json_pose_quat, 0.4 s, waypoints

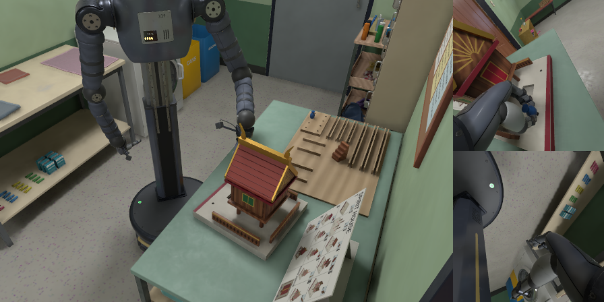R -157 -171 625, -63 68 -39, -27 -65 -71, 96, tips 15 -12 123, 21 106 124, 4 106 125, -13 107 122, -28 104 102. L 500 207 888, 3 -4 -100, -91 42 -5, 16, tips 15 -29 124, 24 -60 126, 6 -61 125, -10 -43 56, -22 -42 51. Base. Camera 1463 -147 1821, -75 24 -62, 30 95 1
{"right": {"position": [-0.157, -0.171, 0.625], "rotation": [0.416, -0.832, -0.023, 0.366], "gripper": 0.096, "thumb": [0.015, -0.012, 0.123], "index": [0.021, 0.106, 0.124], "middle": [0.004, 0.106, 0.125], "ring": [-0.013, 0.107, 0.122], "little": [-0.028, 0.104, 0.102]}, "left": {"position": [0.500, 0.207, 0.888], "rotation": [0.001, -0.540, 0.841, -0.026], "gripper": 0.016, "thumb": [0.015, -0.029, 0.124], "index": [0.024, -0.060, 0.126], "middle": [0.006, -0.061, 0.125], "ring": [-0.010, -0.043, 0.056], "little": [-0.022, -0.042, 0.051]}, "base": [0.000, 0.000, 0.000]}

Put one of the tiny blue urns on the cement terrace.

{"right": {"position": [-0.156, -0.172, 0.624], "rotation": [0.414, -0.834, -0.024, 0.365]}, "left": {"position": [0.502, 0.206, 0.874], "rotation": [0.001, -0.540, 0.841, -0.027], "gripper": 0.002, "thumb": [0.017, -0.046, 0.119], "index": [0.022, -0.051, 0.123], "middle": [0.006, -0.054, 0.122], "ring": [-0.010, -0.043, 0.055], "little": [-0.021, -0.041, 0.052]}}
